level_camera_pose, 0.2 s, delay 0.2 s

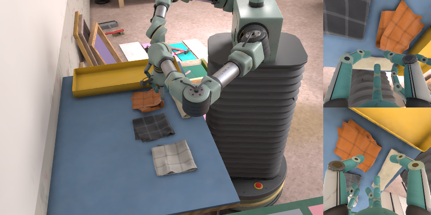R -54 857 1305, 0 100 0, 99 0 12, 68, tips 0 -42 147, 36 21 146, -36 21 147. L -43 859 1190, -1 97 22, -88 -11 46, 35, tips 0 26 146, 22 -13 147, -22 -13 147. Base. Camera 961, -3 62 78, 100 5 0
R486714576500600500599500512068t500500500i500500500m500500500 L489715548499597522412489546035t500500500i500500500m500500500 B500500500

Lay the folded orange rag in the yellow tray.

R486719577500600500599500512068m501500500 L489719550499597522412489546035
